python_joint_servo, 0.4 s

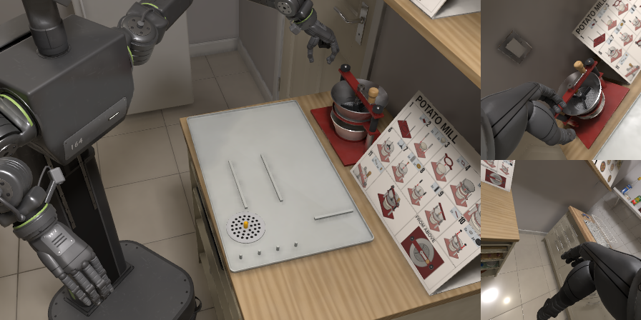R joints 153 87 -131 137 80 -79 51, 401 -299 318, 0 0 -100, 100 0 0, 81, tips 13 -10 103, 18 89 104, 3 90 105, -11 90 102, -24 88 86. L joints 62 106 -62 103 75 -58 39, 404 589 259, 0 0 -100, -84 -55 0, 36, tips 12 -15 105, 20 -64 106, 5 -63 105, -9 -34 55, -18 -33 49. Torso joints 778. Base. Camera 848 -521 1012, -38 60 -70, 84 54 0
right.servo_j([2.671, 1.511, -2.293, 2.396, 1.390, -1.372, 0.893])
right.gripper.move(0.081)
right.move_thumb(0.013, -0.010, 0.103)
right.move_index(0.018, 0.089, 0.104)
right.move_middle(0.003, 0.090, 0.105)
right.move_ring(-0.011, 0.090, 0.102)
right.move_little(-0.024, 0.088, 0.086)
left.servo_j([1.083, 1.847, -1.089, 1.803, 1.306, -1.017, 0.684])
left.gripper.move(0.036)
left.move_thumb(0.012, -0.015, 0.105)
left.move_index(0.020, -0.064, 0.106)
left.move_middle(0.005, -0.063, 0.105)
left.move_ring(-0.009, -0.034, 0.055)
left.move_little(-0.018, -0.033, 0.049)
torso.move(0.778)
base.move(0.000, 0.000, 0.000)

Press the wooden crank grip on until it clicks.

right.servo_j([2.672, 1.512, -2.292, 2.397, 1.390, -1.373, 0.893])
left.servo_j([1.082, 1.853, -1.093, 1.805, 1.313, -1.015, 0.680])
left.move_middle(0.005, -0.064, 0.105)
left.move_little(-0.017, -0.033, 0.050)
